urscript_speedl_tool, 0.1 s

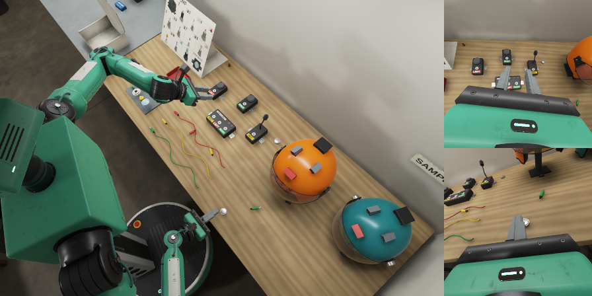R -167 1153 294, 72 34 61, 63 8 -78, 0. L -167 905 707, 68 65 34, 44 0 -90, 33. Base. Camera 1205, -11 89 45, 99 12 0

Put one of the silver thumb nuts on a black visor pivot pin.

speedl(in_tool([-0.023, 0.008, -0.020, -0.10, -0.06, -0.20]), a=5) # right
rq_move(255) # right
speedl(in_tool([0.000, 0.000, 0.000, 0.00, 0.00, 0.00]), a=5) # left
rq_move(179) # left
set_base([0.000, 0.000, 0.00])
